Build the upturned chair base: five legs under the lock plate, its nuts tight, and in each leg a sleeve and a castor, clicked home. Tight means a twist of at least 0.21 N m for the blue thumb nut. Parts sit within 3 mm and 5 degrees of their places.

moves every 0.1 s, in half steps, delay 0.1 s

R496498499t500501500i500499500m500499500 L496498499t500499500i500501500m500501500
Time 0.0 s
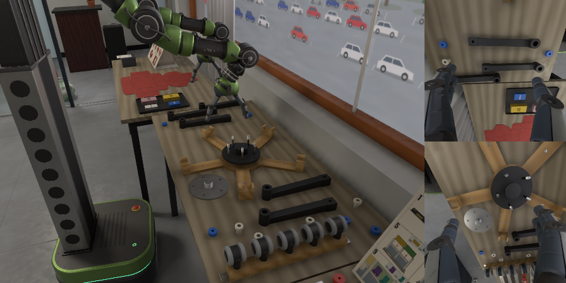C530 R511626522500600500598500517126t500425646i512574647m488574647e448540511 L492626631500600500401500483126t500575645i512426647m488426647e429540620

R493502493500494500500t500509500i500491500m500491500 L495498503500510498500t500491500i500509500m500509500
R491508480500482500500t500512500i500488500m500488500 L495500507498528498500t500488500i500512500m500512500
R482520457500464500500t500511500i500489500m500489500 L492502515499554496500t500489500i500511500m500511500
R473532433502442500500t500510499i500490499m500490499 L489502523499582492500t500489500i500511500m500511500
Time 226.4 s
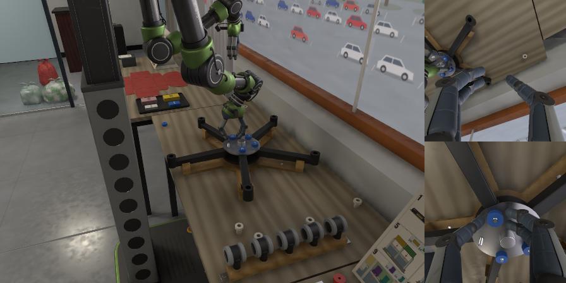C530 R518658542500600500597500525036t500473645i512526647m488525646e492567480 L524592610500600500530500595036t500527646i512474646m488474647e446571564

R498496498500480500500
R500492498500456500500
R500488500500436500500
R500486500500428500500
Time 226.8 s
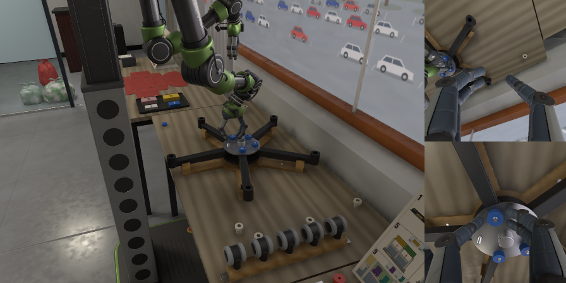C530 R519658541500600500594500535037t500472645i512526647m488526647e492567481 L524592610500600500530500595036t500527646i512474646m488474647e446571564

R498492500500426500500
R498500500500426500500
R498508500500426500500
R498510498500428500500
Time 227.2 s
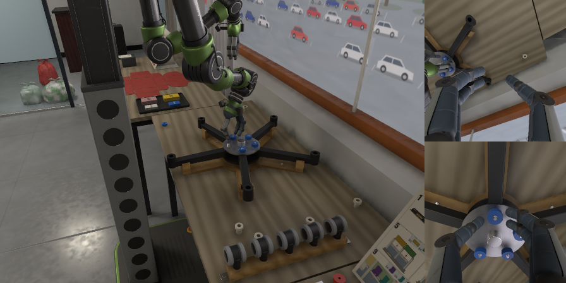C530 R519656542500600500570500572037t500472645i512526647m488526647e492566485 L524592610500600500530500595036t500527646i512474646m488474647e446571564

R498508498500446500500
hold
hold
hold
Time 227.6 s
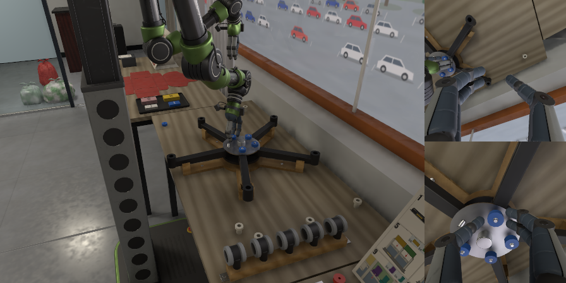C530 R519658542500600500542500591037t500472645i512526647m488526647e491565488 L524592610500600500530500595036t500527646i512474646m488474647e446571564

hold
Rt500506501i500494500m500494500
Rt500510501
Rm500494500
Rt500506500i500494500m500494500
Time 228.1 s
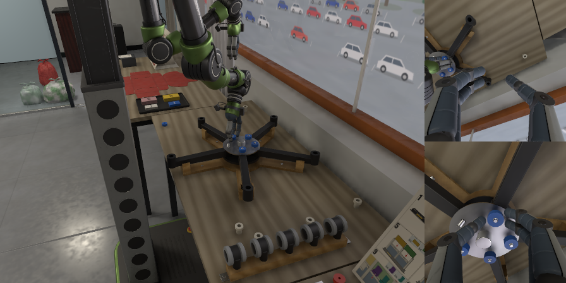C530 R519658542500600500541500591029t500477646i512522647m488522647e491565488 L524592610500600500530500595036t500527646i512474646m488474647e446571564

Rt500503498i500498499m500498499
R500500500t500509496i500494498m500494498
Rt500515493i500491496m500491496
Rt500519492i500487495m500488495
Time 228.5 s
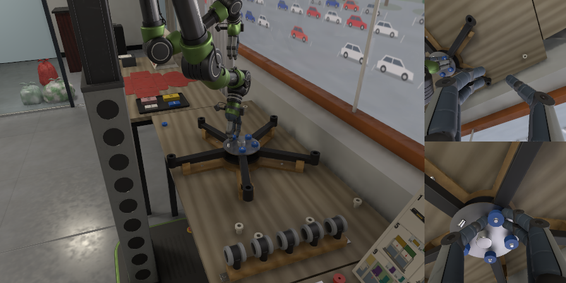C530 R519658542500600500541500591022t500480645i512519646m488519646e491565488 L524592610500600500530500595036t500527646i512474646m488474647e446571564

R500498500500506500500t500523489i500483493m500484493
R500496500500524498500t500525488i500481493m500482493
R500496500500542498500t500526487i500481492m500482493
R500496500500554500500t500526487i500480492m500481493
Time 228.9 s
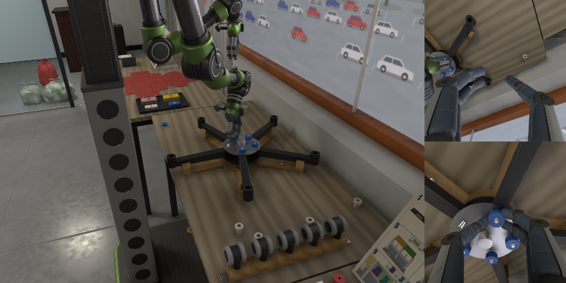C530 R518658541500600500545500589018t500482644i512518646m488517645e491565488 L524592610500600500530500595036t500527646i512474646m488474647e446571564

R500496500500550500500m500482493
R502496500500534500500
Rt500524488i500483493m500482493
hold
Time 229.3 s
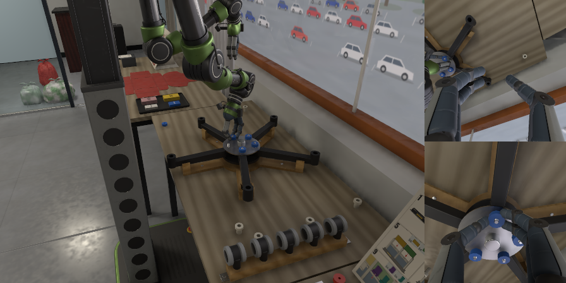C530 R518658542500600500567500574017t500483644i512516645m488517646e492565486 L524592610500600500530500595036t500527646i512474646m488474647e446571564

hold
Rt500520491i500486495m500485494 Lt500502500i500498500m500498500
Rt500509497i500494498m500494498
Rt500499500i500501500m500501500
Rt500498500i500502500m500502500
Rt500498500i500503500m500503500
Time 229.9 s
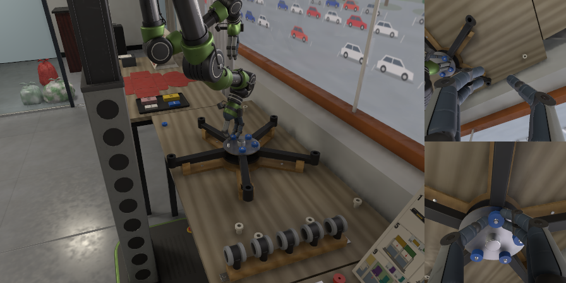C530 R518658542500600500568500573020t500480645i512517646m488518646e492565486 L524592610500600500530500595039t500529646i512473646m488472647e446571564

Rt500497500i500504500m500504500
Rt500495500i500507500m500506500
Rt500494500i500507500m500506500
Ri500505501
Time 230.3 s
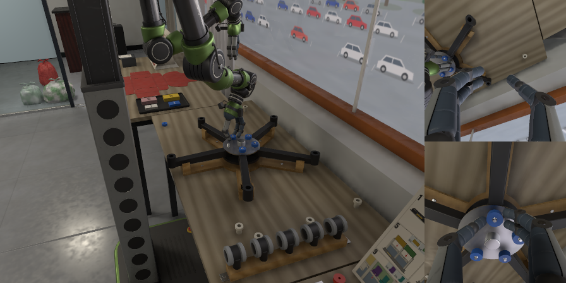C530 R519658542500600500569500572030t500476645i512523646m488523646e493565486 L524592610500600500530500595040t500529646i512473646m488472647e446571564

Rt500498501m500502501
R498498498
R498484498 L488508498500492500500
R499464496502504498500 L474518500500482500500
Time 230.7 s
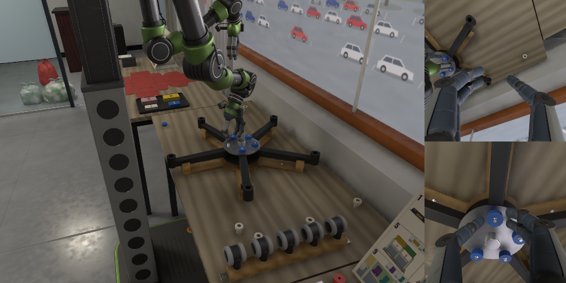C530 R519658542500600500569500572037t500472646i512526647m488526647e492565486 L524592610500600500530500595040t500529646i512473646m488472647e446571564

R506454489509522493500 L447540502498462502500
R516454476520548487500 L424558505498444502500
R530462458528578486500 L400576507497428504500
R541468441534598487500 L387586510499418504500
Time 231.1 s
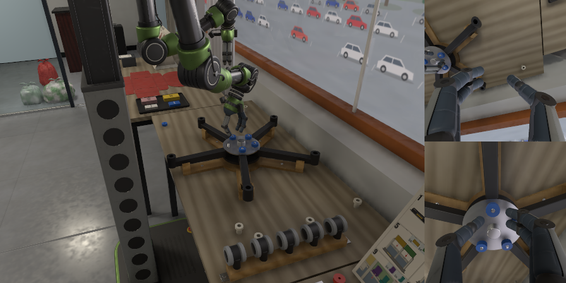C530 R521651540506600506581492559037t500473646i512526647m488526647e489568478 L515599611499600498506502600040t500529646i512473646m488472647e441571562

R552454425531606494500 L381592511499412504500
R560434410524602504500 L379596512501410504500
R563414402514594512500 L379598512501410506500
R564406398506586515500 L379598512499410506500
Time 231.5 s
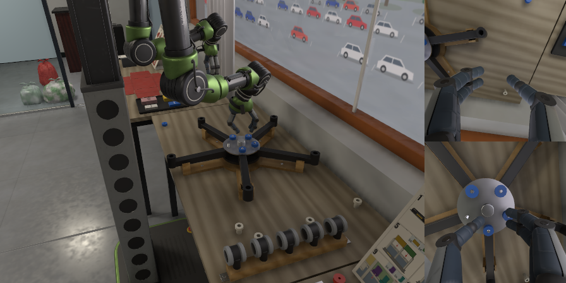C530 R530642527515597517599485499037t500473646i512526647m488526647e479571460 L494616613499600497455502589040t500529646i512473646m488472647e430570555

R566406396504586517500 L379598512499410506500
R568408393504588515500 L377596510501410506500
R569412391504590515500 L377596508503412507500
R569414389504590513500 L376596506503414507500
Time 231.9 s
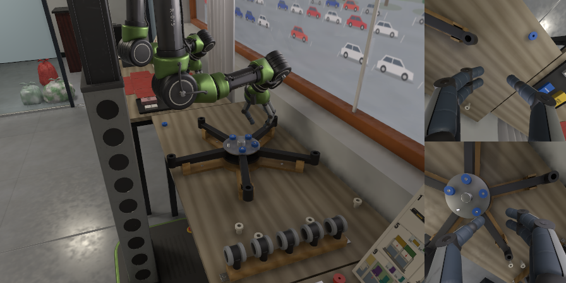C530 R542626509513598513586495449037t500473646i512526647m488526647e473571455 L473633615498600495415501553040t500529646i512473646m488472647e428569549

R569414389504590511500 L374594504505416505500
R569412389502590510500 L376594502506418501500
R571410391502590510500 L381590499508424499500
R570410393503590508500 L387582498508430499500
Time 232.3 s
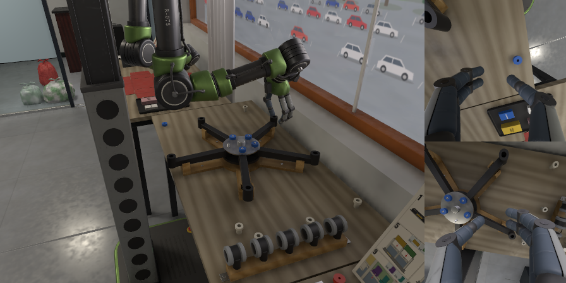C530 R554610490512599509547503412037t500473646i512526647m488526647e472571456 L452650615498600496400499505040t500529646i512473646m488472647e432569544

R567416399501588506500 L408566496506444499500
R560424406501584506500 L432548498504458499500
R548438424501568504500 L460528500504476501500
R534454444500550502500
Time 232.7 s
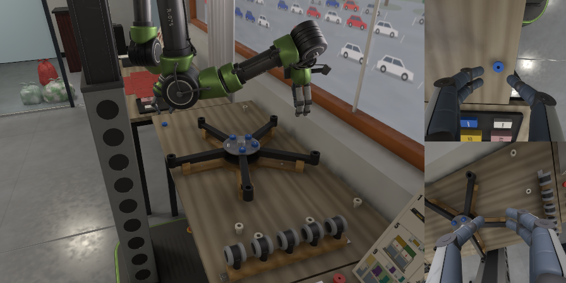C530 R566596473511599505496506400037t500473646i512526647m488526647e478571457 L437661615501600499404500473040t500529646i512473646m488472647e438569543

R519472466500528500500
hold
hold
hold
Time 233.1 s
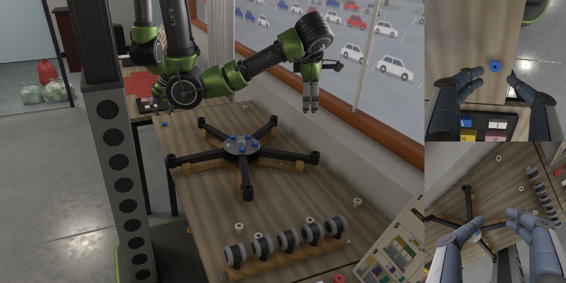C530 R570592467511599504479506402037t500473646i512526647m488526647e481571457 L435662615500600500405500470040t500529646i512473646m488472647e439569543

hold
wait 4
L498516500
L498536500
L498558500
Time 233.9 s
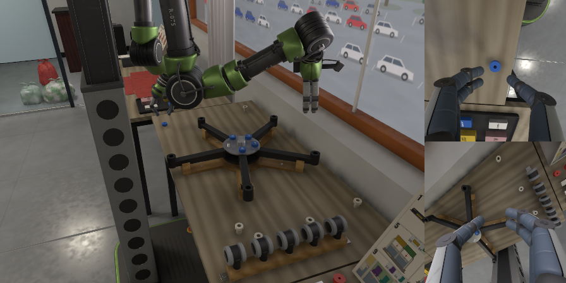C530 R570592467511599504480506402037t500473646i512526647m488526647e481571457 L435663615500600500404500471040t500529646i512473646m488472647e439569543

L500570500
L498566500
L498552500
L498530500
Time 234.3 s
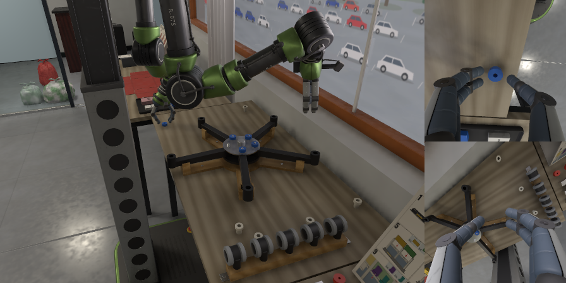C530 R570592467511599504480506402037t500473646i512526647m488526647e481571457 L435675615500600500404500471040t500529646i512473646m488472647e440570549

R498500500
hold
hold
R498498500
hold
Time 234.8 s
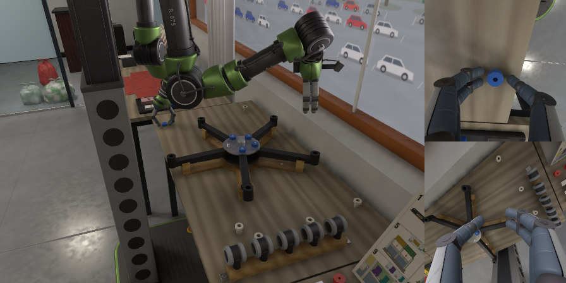C530 R570592467511599504480506402037t500473646i512526647m488526647e481571457 L436677615500600500404500471040t500529646i512473646m488472647e440571552

Lt500495500i500504500m500505500
hold
Lt500495500i500504500m500505500
Lt500495500i500504500m500505500
Lt500495500i500504500m500505500
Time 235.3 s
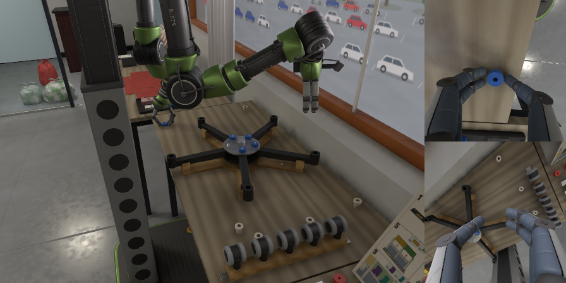C530 R570592467511599504480506402037t500473646i512526647m488526647e481571457 L436677615500600500404500470030t500524646i512476646m488477647e440571551

Lt500495500i500504500m500505500
Lt500495500i500504500m500506500
Lt500499500i500504501m500501500
Li500504500
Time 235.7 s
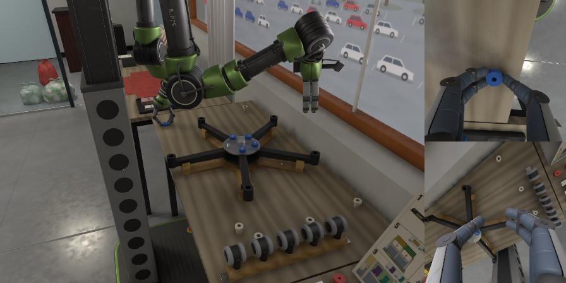C530 R570592467511599504480506402037t500473646i512526647m488526647e481571457 L436677615500600500404500470022t500520646i512481646m488481647e440571551

Lt500498499i500500499m500503499
Lt500492498i500503499m500507498
Lt500488496i500505498m500510497
L498490500i500506498m500509497
